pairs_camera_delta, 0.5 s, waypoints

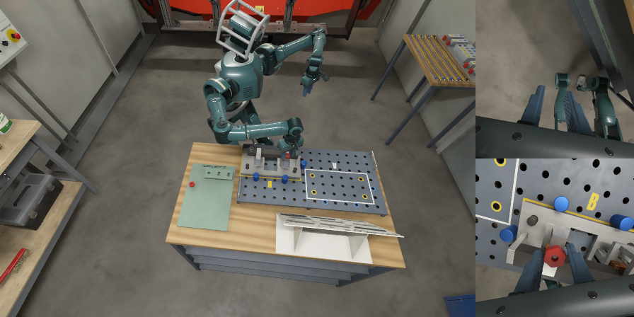R 244 -14 1120, 3 57 82, -92 33 -20, 36. L 407 -387 1341, 3 57 82, -76 54 -35, 30. Base. Camera 1915, -3 -57 -82

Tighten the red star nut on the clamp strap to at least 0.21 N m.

R: position x=+0 y=+0 z=+0 rotation rx=-1.7 ry=-37.3 rz=-53.0 | L: position x=+0 y=+0 z=+0 rotation rx=+0.0 ry=-0.1 rz=+0.1 | base forward=+0 left=+0 turn_left=+0.0
